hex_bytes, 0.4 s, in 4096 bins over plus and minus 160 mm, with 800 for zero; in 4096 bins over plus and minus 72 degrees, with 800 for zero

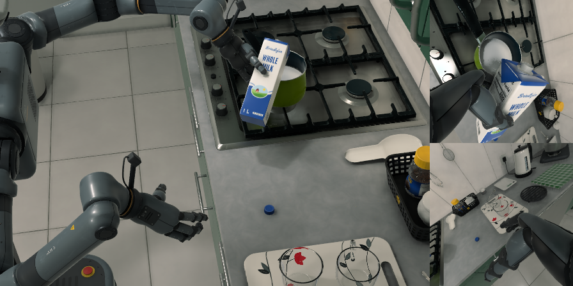R -106 1169 1005, 32 60 73, 74 33 -59, 96, tips 17 -10 123, 29 105 124, 6 106 125, -18 103 121. L 103 1183 1471, 62 27 -74, -20 -85 -48, 62, tips 15 -7 124, 27 -86 125, 6 -85 125, -16 -85 121. Camera 1379, -2 70 72, 100 3 0

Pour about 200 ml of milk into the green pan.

8008008008008008001D48018328097F67C08058007AC7FF8077B280189384B79E8C07FD96082A800800800800800800800800800800800800
